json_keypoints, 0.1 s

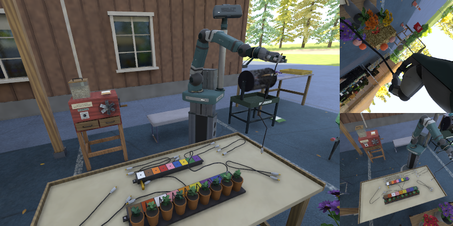R 364 591 635, 87 49 -2, -48 85 -20, 2, tips 18 33 106, 19 56 108, 7 45 63. Base. Camera 1363 613 712, -76 -53 -37, -55 83 -5
{"arm": {"points": [259.5, 532.7, 637.9, 369.5, 582.0, 637.3, 358.8, 600.9, 632.8], "thumb": [17.8, 33.3, 106.4], "index": [18.9, 55.6, 107.7], "middle": [6.7, 45.4, 62.9]}, "base": [0.0, 0.0, 0.000]}

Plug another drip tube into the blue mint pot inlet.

{"arm": {"points": [245.3, 531.7, 633.8, 353.4, 584.7, 632.9, 343.3, 601.5, 628.9], "thumb": [18.8, 50.3, 96.5], "index": [23.9, 33.7, 88.7], "middle": [6.7, 45.5, 62.8]}}
